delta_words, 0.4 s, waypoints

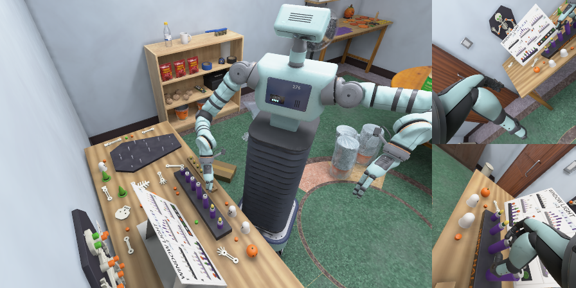R -41 837 688, 0 100 -1, 1 -1 -100, 21, tips 13 16 90, 14 62 91, 5 37 62. L 452 585 481, 0 100 0, 80 0 60, 81, tips 13 10 103, 18 -89 104, 3 -90 105. Base. Camera 957, -1 65 76, 100 2 0

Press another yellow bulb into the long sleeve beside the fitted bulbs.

R left 36 down 43 away 143 tipaway 1 cw 12t501500500i500500500m499500501 L right 0 B500500500
